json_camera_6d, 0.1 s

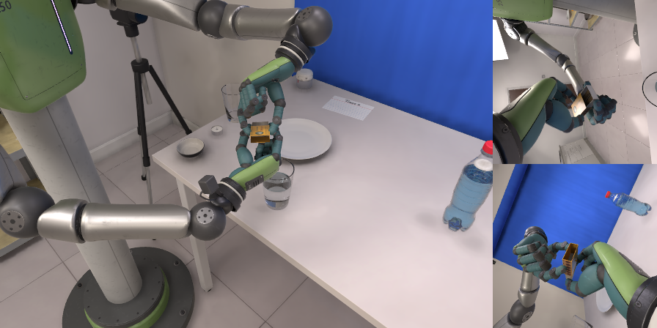R 29 -73 760, 0 -87 49, 100 -4 -7, 18, tips 15 24 124, 16 70 125, 6 44 71, -10 40 64, -21 39 57. L 27 -68 712, 1 100 -6, 100 -1 -6, 19, tips 14 -24 124, 15 -71 125, 6 -45 63, -10 -43 56, -22 -42 51. Camera 1448, -5 -76 -64
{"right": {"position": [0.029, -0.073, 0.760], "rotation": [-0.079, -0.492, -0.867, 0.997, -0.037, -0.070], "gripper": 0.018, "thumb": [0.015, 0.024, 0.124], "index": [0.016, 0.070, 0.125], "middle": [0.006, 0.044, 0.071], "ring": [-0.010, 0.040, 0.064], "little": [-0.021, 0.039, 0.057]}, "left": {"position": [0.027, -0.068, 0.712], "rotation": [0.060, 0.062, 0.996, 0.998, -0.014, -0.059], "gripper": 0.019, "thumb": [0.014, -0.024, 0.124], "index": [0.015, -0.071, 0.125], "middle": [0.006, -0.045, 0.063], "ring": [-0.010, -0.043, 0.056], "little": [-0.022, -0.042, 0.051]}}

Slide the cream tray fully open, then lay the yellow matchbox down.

{"right": {"position": [0.030, -0.079, 0.771], "rotation": [-0.079, -0.493, -0.867, 0.997, -0.036, -0.070], "gripper": 0.004, "thumb": [0.015, 0.028, 0.123], "index": [0.016, 0.065, 0.124], "middle": [0.006, 0.044, 0.068], "ring": [-0.010, 0.040, 0.061], "little": [-0.021, 0.039, 0.055]}, "left": {"position": [0.028, -0.068, 0.712], "rotation": [0.060, 0.062, 0.996, 0.998, -0.014, -0.059], "gripper": 0.004, "thumb": [0.016, -0.035, 0.121], "index": [0.016, -0.061, 0.123], "middle": [0.006, -0.045, 0.063], "ring": [-0.011, -0.042, 0.056], "little": [-0.022, -0.042, 0.051]}}
